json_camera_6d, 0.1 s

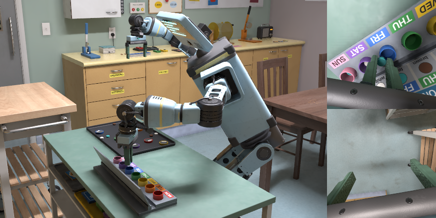R -163 -322 2298, -1 96 29, -80 17 -57, 110. L -138 204 1493, 0 96 29, -24 28 -93, 17. Base. Camera 702, 0 -96 -29
{"right": {"position": [-0.163, -0.322, 2.298], "rotation": [0.598, 0.237, -0.765, -0.801, 0.169, -0.574], "gripper": 0.110}, "left": {"position": [-0.138, 0.204, 1.493], "rotation": [0.972, 0.074, -0.224, -0.236, 0.285, -0.929], "gripper": 0.017}, "base": [0.000, 0.000, 0.000]}

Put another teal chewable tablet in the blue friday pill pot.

{"right": {"position": [-0.164, -0.322, 2.298], "rotation": [0.598, 0.237, -0.765, -0.801, 0.170, -0.574], "gripper": 0.110}, "left": {"position": [-0.134, 0.211, 1.482], "rotation": [0.972, 0.073, -0.224, -0.236, 0.281, -0.930], "gripper": 0.013}, "base": [0.000, 0.000, 0.000]}
